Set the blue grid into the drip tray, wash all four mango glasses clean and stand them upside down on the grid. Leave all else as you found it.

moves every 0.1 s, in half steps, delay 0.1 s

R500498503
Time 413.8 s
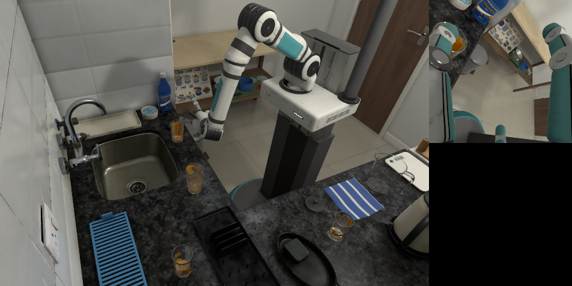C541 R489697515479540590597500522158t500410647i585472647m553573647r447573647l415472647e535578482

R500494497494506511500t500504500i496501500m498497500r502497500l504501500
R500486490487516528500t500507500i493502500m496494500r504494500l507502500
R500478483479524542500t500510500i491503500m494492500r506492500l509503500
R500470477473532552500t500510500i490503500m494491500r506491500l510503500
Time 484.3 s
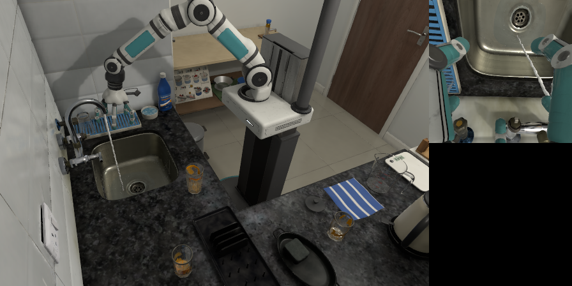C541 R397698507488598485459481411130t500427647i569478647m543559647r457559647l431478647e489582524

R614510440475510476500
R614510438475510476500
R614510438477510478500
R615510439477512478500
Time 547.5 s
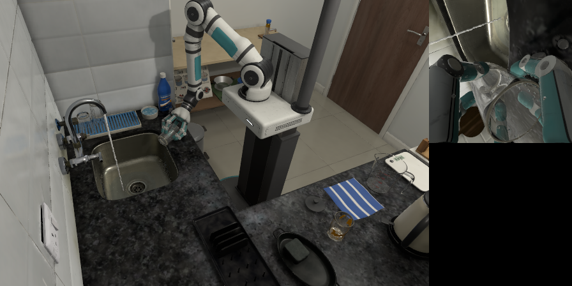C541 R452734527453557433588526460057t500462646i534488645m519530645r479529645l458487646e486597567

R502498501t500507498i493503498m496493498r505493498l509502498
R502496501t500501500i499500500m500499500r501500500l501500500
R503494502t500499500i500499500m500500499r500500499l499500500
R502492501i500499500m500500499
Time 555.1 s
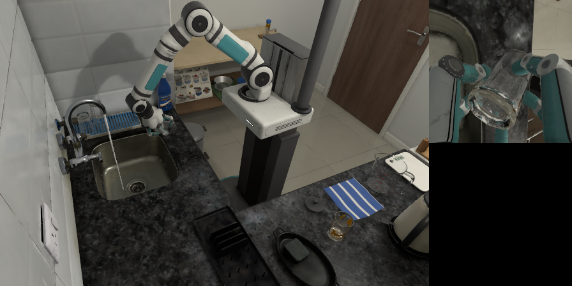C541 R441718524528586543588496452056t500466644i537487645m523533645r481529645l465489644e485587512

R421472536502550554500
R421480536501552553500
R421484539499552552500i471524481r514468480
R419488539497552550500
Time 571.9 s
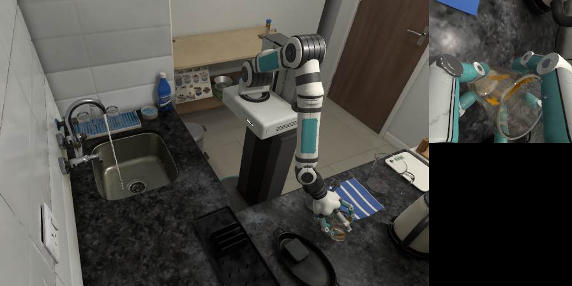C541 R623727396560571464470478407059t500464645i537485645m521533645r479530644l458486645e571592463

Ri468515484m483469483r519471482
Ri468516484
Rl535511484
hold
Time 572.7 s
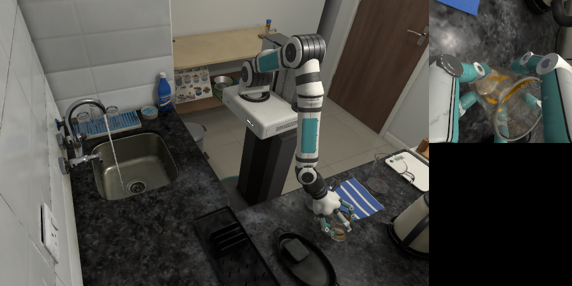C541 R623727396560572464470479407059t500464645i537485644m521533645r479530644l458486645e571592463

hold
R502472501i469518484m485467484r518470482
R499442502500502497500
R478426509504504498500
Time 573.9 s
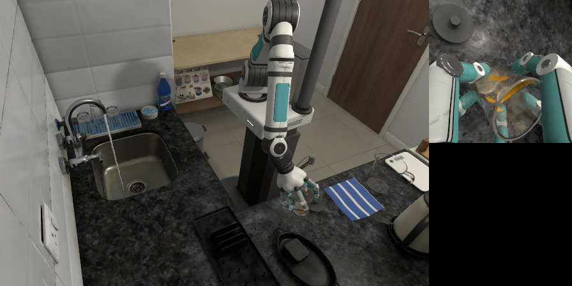C541 R583709409551582474449504414059t500464645i537486645m521533645r478530645l459486645e552572480

R377506545524528508500
R378508546523528510500i470520484r518470481
R380510548522530511500
R380508550518530513500
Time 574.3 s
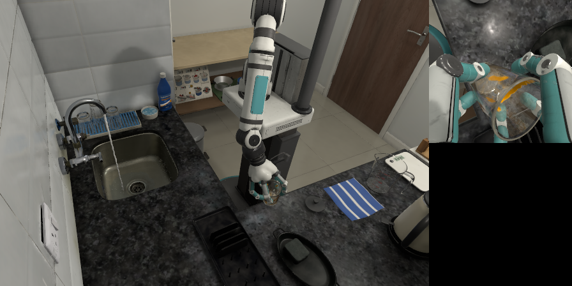C541 R556711419541589479432515429059t500464645i537486645m521533645r478530645l459486645e542569485

R381508553516532515500m489465483
R382508554515534516500
R382508554512534517500
R382508554508534519500
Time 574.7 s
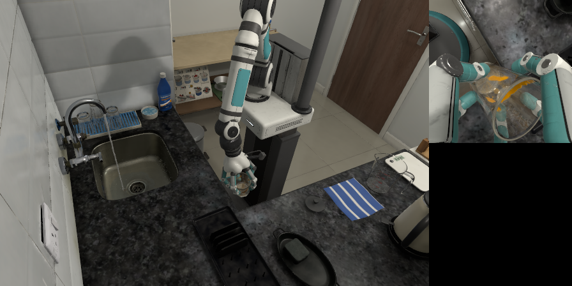C541 R530713430527594481415514449059t500464645i537486645m521533645r478530645l459486645e534568491

R384506556508536519500i470521484
R384506558507536520500
R384508558504534521500m490464483r518469481
R383510560504536521500
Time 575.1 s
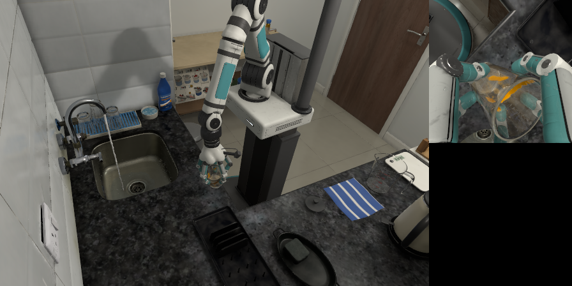C541 R504715442509598482404504474059t500464645i537486645m521533645r478530645l459486645e528566496

R383510563503536522500
R385512564500536523500t500526487i470522484
R391514563498534523500
R409514552496528519500
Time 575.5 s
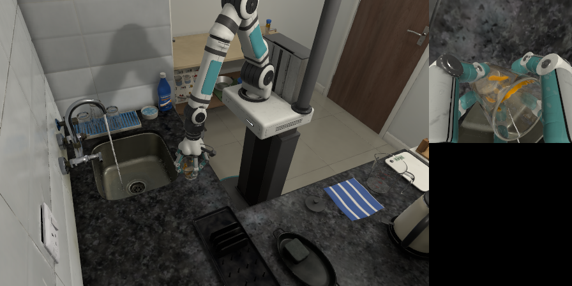C541 R478718455489598483401489500059t500464645i537486645m521533645r479529645l459486645e521567500

R433514540494522515500
R444514535494518515500
R450514530493516512500i470523483m491463483r517469481
R465512524495512506500
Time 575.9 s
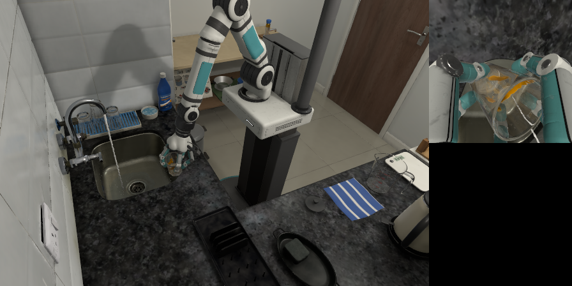C541 R463721463475595481404479517059t500464645i537486645m521533645r479529645l459486645e514569502

R476508519498508506500
R481506518498506506500
R484506518499506504500
R484506515499506504500
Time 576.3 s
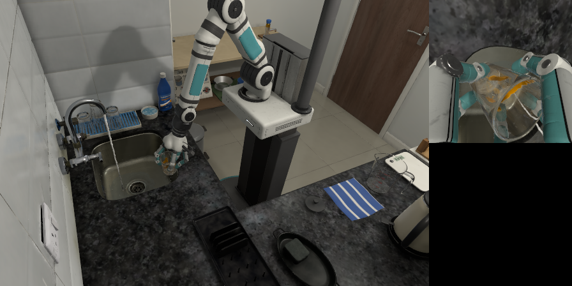C541 R457723466471594480406475523059t500464645i537486645m521533645r478529645l459486645e510571502

R484506515499506504500
R485506514498506503500
R485506514498506503500i471524484m492463483
R484504515498506503500
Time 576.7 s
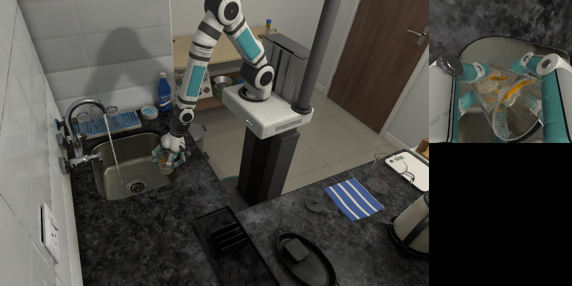C541 R454725468467593481408473528059t500464645i537486645m521533645r478529645l459486645e507573502

R485504516498506503500
R485506514499506504500
R480510517498508506500
R453528533488518509500
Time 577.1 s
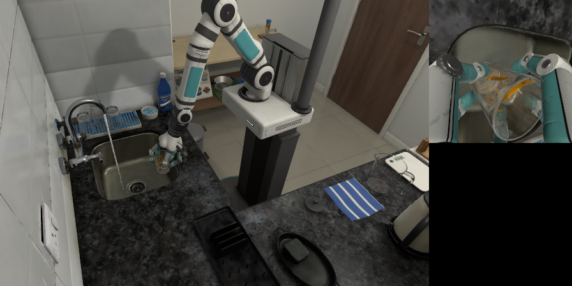C541 R450727471464591481410471532059t500464645i537486645m522533645r479529645l459486645e505575502

R426550549479530514500i470525483m492462483l533510485
R414562555474534515500
R413564553472532514500
R413566547472530514500
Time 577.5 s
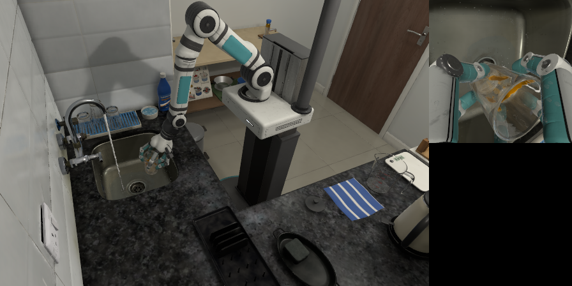C541 R433738480451584477422470555059t500464645i537486645m522533645r479529645l459486645e490585504

R411566543472528514500
R407564531474524511500
R406560515481518508500
R418548493489510504500m493461483r516469481
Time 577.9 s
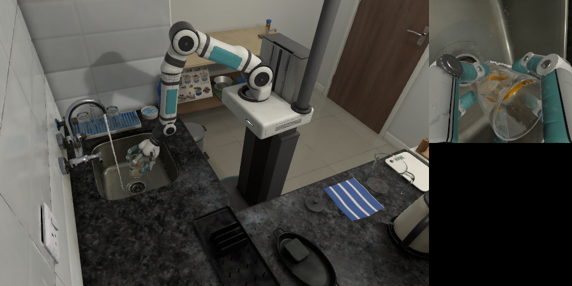C541 R413753488440575472437477574059t500464645i537486645m522533645r479529645l459486645e474604510

R430536477496504502500
R440526473
R448524476
R456520479
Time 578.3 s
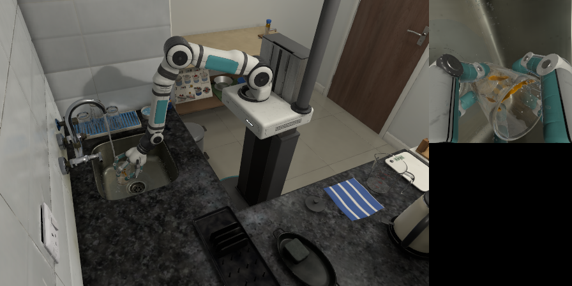C541 R397761483438573471439479577059t500464645i537486645m522533645r479529645l459486645e468618510

R465516484
R480506490i470526482m493461482
Rt500527488i463513481m478467480r522470480l538513482
hold
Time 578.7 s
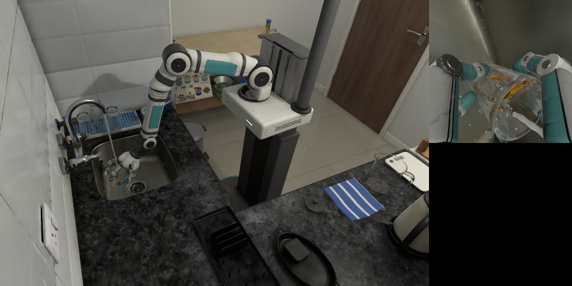C541 R391765480438573471440478577059t500464645i537486645m522533645r479529645l459486645e467624508

hold
hold
hold
hold
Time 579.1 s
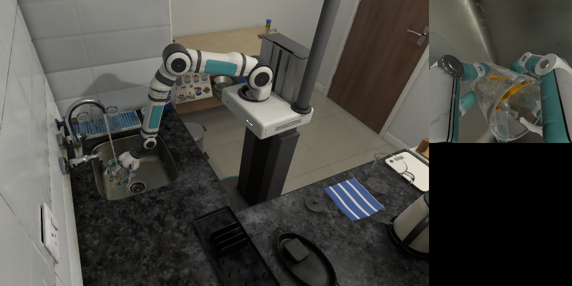C541 R391765480438573471440478577058t500464645i535485645m520533645r479530645l459487645e467624508

hold
hold
hold
hold
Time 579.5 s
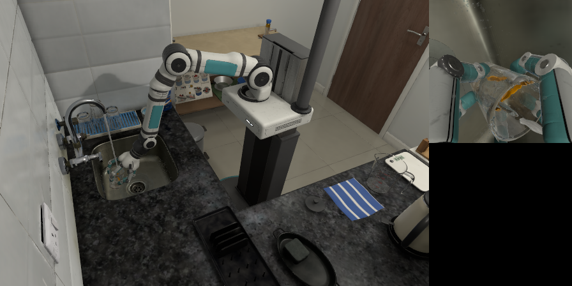C541 R391765480438573471440478577058t500464645i535485645m520533645r479530645l459487645e467624508

hold
hold
hold
hold
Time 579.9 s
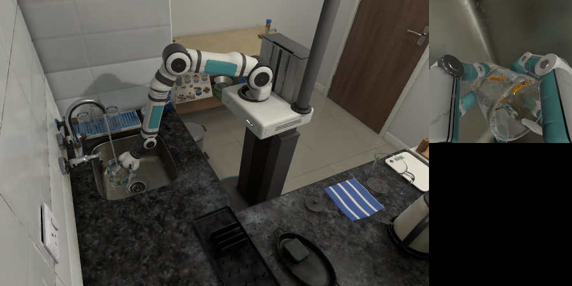C541 R391765480438573471439478577058t500464645i535485645m520533645r479530645l459487645e467624508

hold
hold
hold
hold
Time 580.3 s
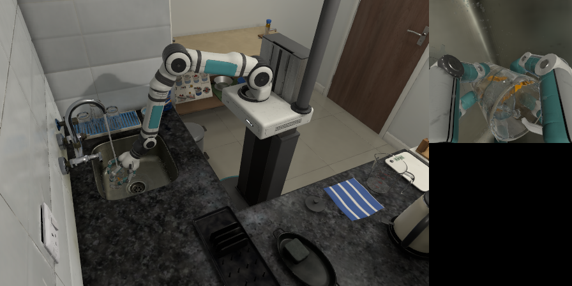C541 R391765480438573471439478577058t500464645i535485645m520533645r479530645l459487645e467624508

hold
hold
hold
hold
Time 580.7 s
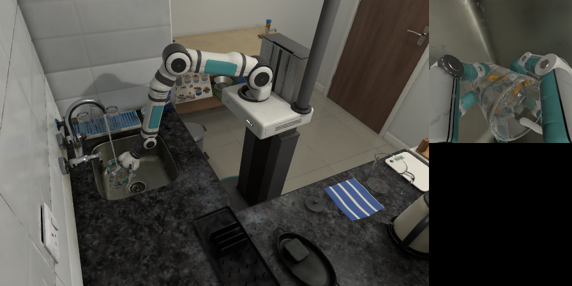C541 R391765480438573471439478577058t500464645i535485645m520533645r479530645l459487645e467624508

hold
hold
hold
hold
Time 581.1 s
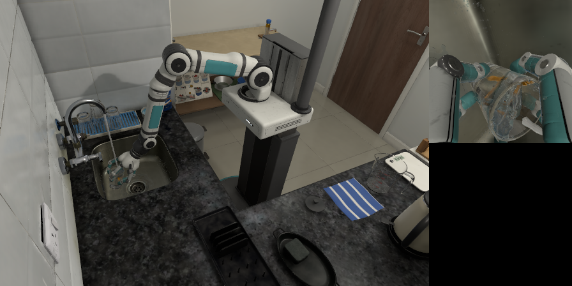C541 R391765480438573471439478577058t500464645i535485645m520533645r479530645l459487645e467624508

hold
hold
hold
hold
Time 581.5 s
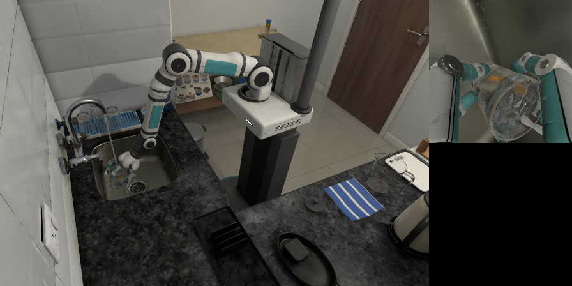C541 R391765480438573471440478577058t500464645i535485645m520533645r478530645l459487645e467624508

hold
hold
hold
hold
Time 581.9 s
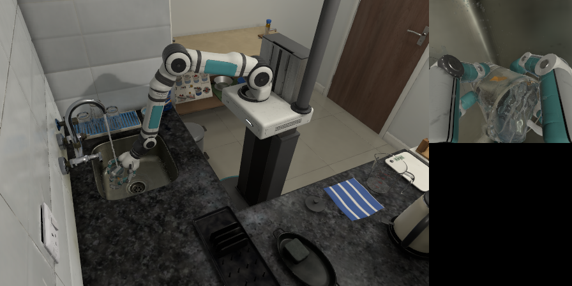C541 R391765480438573471439478577058t500464645i535485645m520533645r478530645l459487645e467624508

hold
hold
Rt500528486i465515481r523469479l539512481
hold
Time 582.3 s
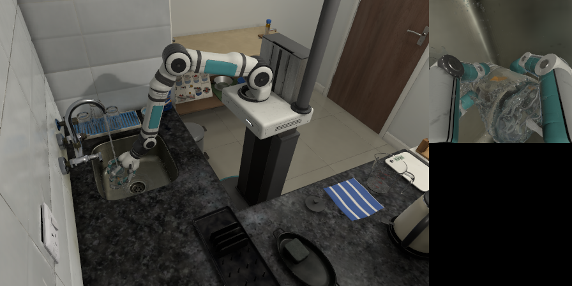C541 R391765480438573471440478577058t500464645i535485645m520533645r478530645l459487645e467624508

hold
hold
hold
hold
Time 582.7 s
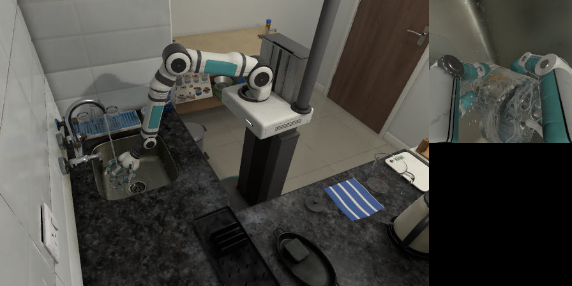C541 R391765480438573471440478577058t500464645i535485645m520533645r478530645l459487645e467624508

hold
hold
hold
hold
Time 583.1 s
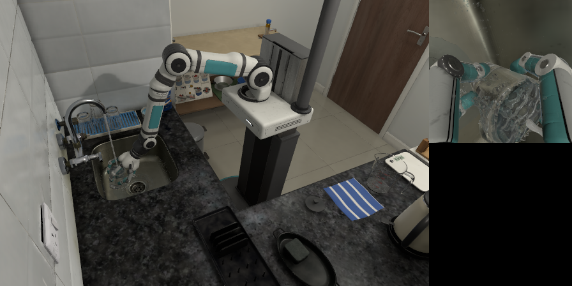C541 R391765480438573471440478577058t500464645i535485645m520533645r478530645l459487645e467624508

hold
hold
hold
hold
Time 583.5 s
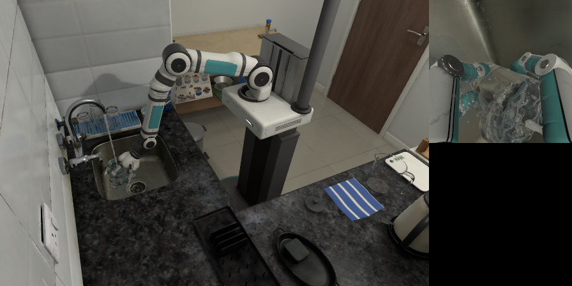C541 R391765480438573471440478577058t500464645i535485645m520533645r478530645l459487645e467624508

hold
hold
hold
hold
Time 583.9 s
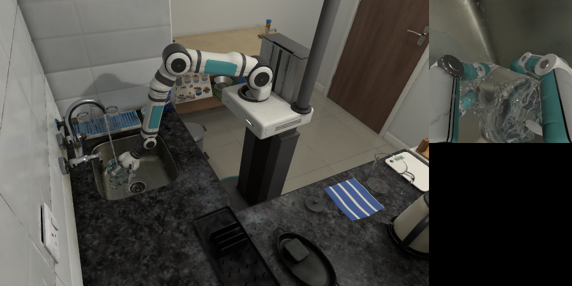C541 R391765480438573471440478577058t500464645i535485645m520533645r478530645l459487645e467624508

hold
hold
hold
hold
